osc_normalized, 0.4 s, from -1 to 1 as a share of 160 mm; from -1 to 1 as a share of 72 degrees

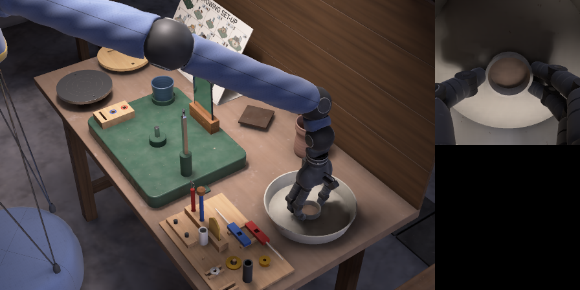R 745 -873 786, 0 0 -100, -100 0 0, 59, tips 0 -41 176, 15 41 178, -15 41 178. Base. Camera -169 -1779 2106, 41 63 -65, 84 -55 0

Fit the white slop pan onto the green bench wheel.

[-0.021, 0.104, 0.195, 0.000, 0.000, 0.000, 0.42, 0.000, -0.020, 0.003, 0.000, 0.009, 0.003, 0.000, 0.010, 0.003, 0.000, 0.000, 0.000]
